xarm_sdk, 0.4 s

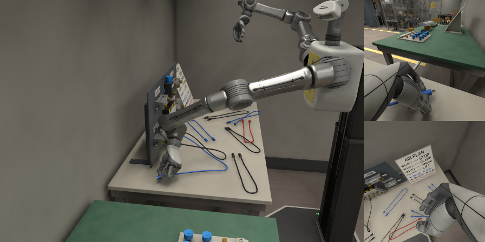R 464 -498 505, -13 74 -66, 60 -47 -64, 24, tips 15 30 134, 25 71 135, 6 70 135, -11 71 131. L 766 403 22, 48 29 -83, 62 -78 8, 0, tips 18 -40 122, 19 -63 122, 7 -49 68, -11 -46 60. Base. Camera 471 1555 759, 16 -91 -37, -99 -17 0
right.set_servo_cartesian([464.4, -497.7, 504.9, -135.8, -22.6, 31.4])
right.set_gripper_position(195)
right.move_thumb(15.2, 30.5, 134.4)
right.move_index(24.7, 70.5, 135.1)
right.move_middle(6.4, 70.4, 135.1)
right.move_ring(-11.2, 71.1, 131.4)
left.set_servo_cartesian([766.3, 403.3, 21.8, 174.4, -33.9, 41.4])
left.set_gripper_position(0)
left.move_thumb(18.0, -40.3, 121.7)
left.move_index(19.0, -62.7, 122.0)
left.move_middle(6.8, -48.7, 68.1)
left.move_ring(-10.8, -46.3, 60.5)
base.move(0.0, 0.0, 0.0)

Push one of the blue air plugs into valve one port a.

right.set_servo_cartesian([463.9, -497.7, 504.9, -135.8, -22.6, 31.4])
right.move_thumb(15.4, 29.9, 133.7)
right.move_index(24.8, 70.7, 135.2)
right.move_middle(6.4, 71.0, 135.2)
left.set_servo_cartesian([750.6, 359.4, 83.0, 175.2, -33.4, 34.4])
left.move_thumb(19.5, -60.6, 112.0)
left.move_index(23.0, -43.9, 111.5)
left.move_middle(6.8, -49.3, 66.7)
left.move_ring(-10.8, -46.9, 59.4)
